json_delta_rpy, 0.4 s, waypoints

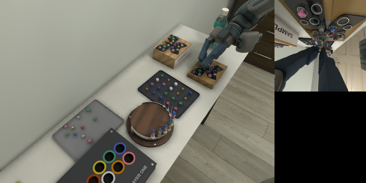R 383 -444 75, 41 76 -51, -82 55 15, 6. Base. Camera 410 145 565, 25 -58 -78, -92 -39 0

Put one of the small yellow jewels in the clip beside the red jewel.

{"arm": {"position": {"x": -16.2, "y": -25.0, "z": -6.9}, "rotation": {"roll": 0.0, "pitch": 0.0, "yaw": -0.5}, "grip": 0.05}, "base": {"forward": -0.1, "left": -0.2, "turn_left": 0.0}}
